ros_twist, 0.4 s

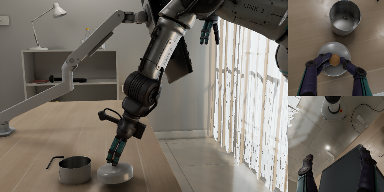R 326 2 1076, 0 0 -100, 0 100 0, 83, tips 0 -50 96, 8 49 97, -8 49 97. L 354 417 813, 33 18 -93, 47 -88 0, 13, tips 0 11 96, 8 -13 97, -8 -13 96. Camera -63 829 1055, 62 -77 -17, -78 -63 -1

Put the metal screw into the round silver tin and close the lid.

right_twist: {linear: {x: 0.000, y: 0.000, z: 0.000}, angular: {x: 0.00, y: 0.00, z: 0.00}}
right_gripper: {position: 0.083}
right_thumb: {thumb_x: 0.000, thumb_y: 0.000, thumb_z: 0.000}
right_index: {index_x: 0.000, index_y: 0.000, index_z: 0.000}
right_middle: {middle_x: 0.000, middle_y: 0.000, middle_z: 0.000}
left_twist: {linear: {x: 0.103, y: 0.035, z: 0.079}, angular: {x: 0.00, y: 0.00, z: 0.00}}
left_gripper: {position: 0.000}
left_thumb: {thumb_x: 0.000, thumb_y: 0.000, thumb_z: 0.000}
left_index: {index_x: 0.000, index_y: 0.000, index_z: 0.000}
left_middle: {middle_x: 0.000, middle_y: 0.000, middle_z: 0.000}
